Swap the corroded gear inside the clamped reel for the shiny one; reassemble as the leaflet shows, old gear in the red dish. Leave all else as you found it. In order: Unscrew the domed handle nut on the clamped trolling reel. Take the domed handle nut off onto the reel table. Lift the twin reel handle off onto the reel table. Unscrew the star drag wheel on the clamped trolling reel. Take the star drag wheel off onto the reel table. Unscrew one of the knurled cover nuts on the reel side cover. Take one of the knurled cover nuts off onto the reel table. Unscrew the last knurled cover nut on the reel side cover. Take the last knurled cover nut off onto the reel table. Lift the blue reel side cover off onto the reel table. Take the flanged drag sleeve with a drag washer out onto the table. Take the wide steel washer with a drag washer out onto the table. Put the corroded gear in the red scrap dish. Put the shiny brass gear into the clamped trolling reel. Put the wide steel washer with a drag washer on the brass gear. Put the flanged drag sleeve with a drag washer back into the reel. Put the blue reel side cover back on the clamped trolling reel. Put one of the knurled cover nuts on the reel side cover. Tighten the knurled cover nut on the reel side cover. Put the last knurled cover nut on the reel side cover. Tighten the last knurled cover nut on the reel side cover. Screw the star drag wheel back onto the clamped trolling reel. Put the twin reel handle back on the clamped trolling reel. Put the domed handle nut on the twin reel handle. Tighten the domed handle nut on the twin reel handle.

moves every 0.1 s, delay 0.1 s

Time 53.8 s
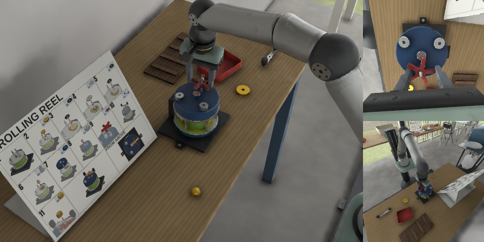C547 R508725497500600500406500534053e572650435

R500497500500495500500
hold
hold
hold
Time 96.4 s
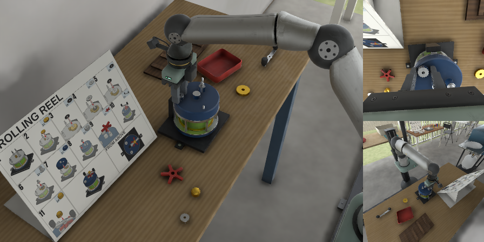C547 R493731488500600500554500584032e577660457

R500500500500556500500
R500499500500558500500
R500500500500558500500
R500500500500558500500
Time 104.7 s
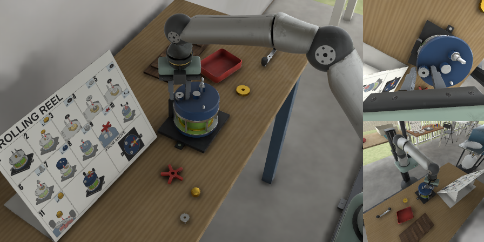C547 R493731488500600500600500492033e575658451

R500500500500558500500
R500500500500558499500
R500500500500558499500
R500500500500557500500
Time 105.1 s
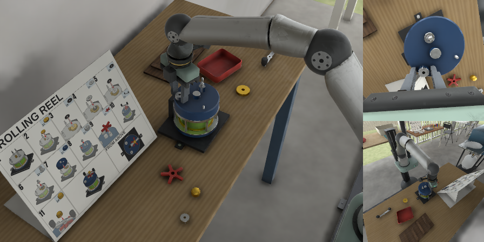C547 R494731488500600500556500417033e572656446

R500499500500557500500
R500500500500558500500
R500501500500558500500
R500500500500558500500
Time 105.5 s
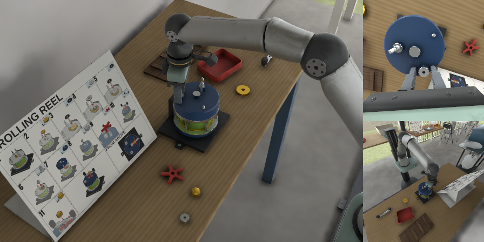C547 R493731488500600500471500404033e569656442

R500500500500558499500
R500500499500557499500
R500500500500557500500
R500500500500558500500
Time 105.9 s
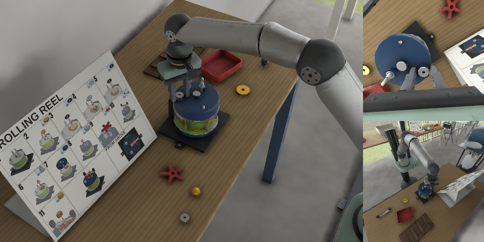C547 R493731488500600500407500463033e566656437

R500500500500558500500
R500500500501558500500
R500500500501558500500
R500500500500557500500
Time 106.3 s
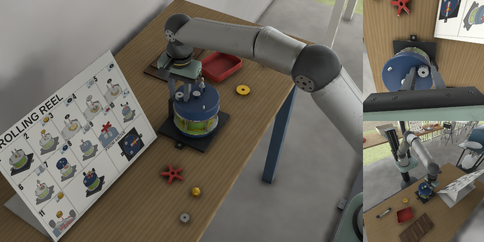C547 R494731488500600500413500549033e563656433

R500500500500557500500
R500500500500558500500
R500500499500558500500
R500500500500558500500
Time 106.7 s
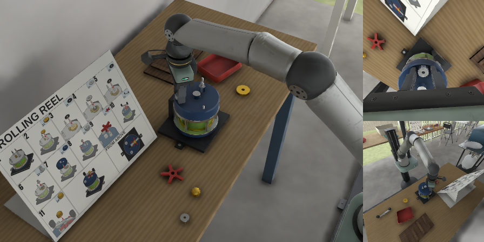C547 R493731488500600500484500599033e560658428

R500500500501550500500
R500500500501537500500
R500500500500523500500
hold
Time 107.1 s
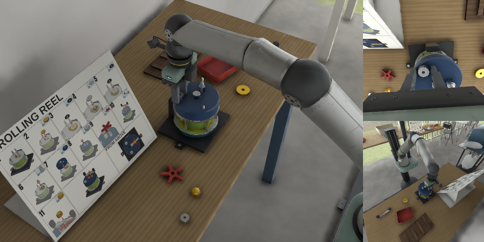C547 R493730488500600500555500583033e557659425

R500501500500502500500
hold
hold
R500499500500499500467
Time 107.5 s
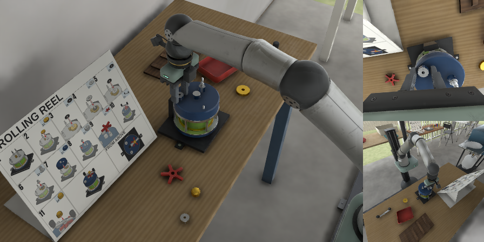C547 R494731488500600500563500578033e557659424

hold
hold
R500500500
R500500500500487500500
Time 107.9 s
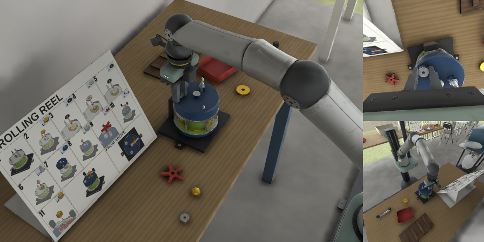C547 R493731488500600500562500579023e557659424

R500500500500463500500
R500500500500447500500
R500500500500443500500
R500500500500443500500
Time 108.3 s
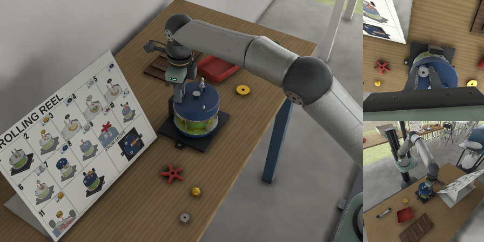C547 R493731488500600500518500598023e559658427

R500500500500442500500
R500500500500442500500
R500500500500442500500
R500500500500442500500
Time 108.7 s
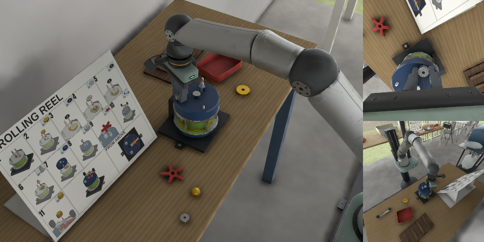C547 R493731488500600500435500576023e562657431

R500500500500443500500
R500500500500443500500
R500500500500442500500
R500500500500442500500
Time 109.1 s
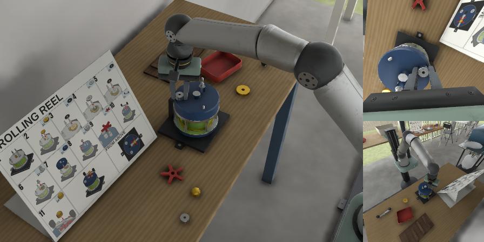C547 R493731488500600500400500497023e565656435

R500500500500442500500
R500500500500442500500
R500500500500442500500
R500500500500442500500
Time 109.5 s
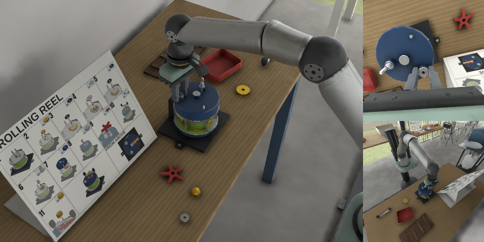C547 R493731488500600500440500420023e568655440

R500500500500442500500
R500500500500443500500
R500500500500442500500
R500500500500442500500
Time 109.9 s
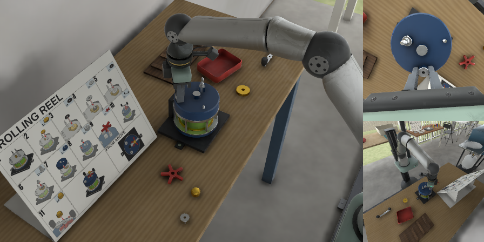C547 R493731488500600500524500403023e571656444

R500500500500442500500
R500500500500442500500
R500500500500442500500
R500500500500442500500
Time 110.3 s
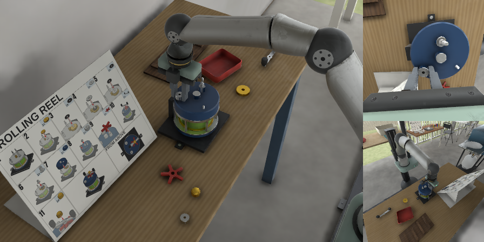C547 R493730488500600500591500459023e574657449

R500500500500442500500
R500500500500443500500
R500500500500443500500
R500500500500449500500
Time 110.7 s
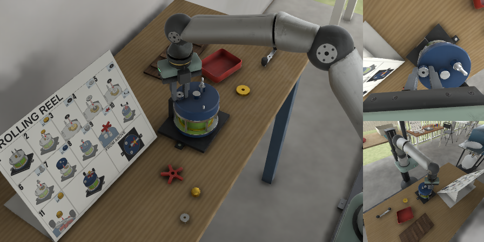C547 R493730488500600500589500545023e576659453

R500500500500462500500
R500500500500477500500e503505507
hold
R500500500500498500500
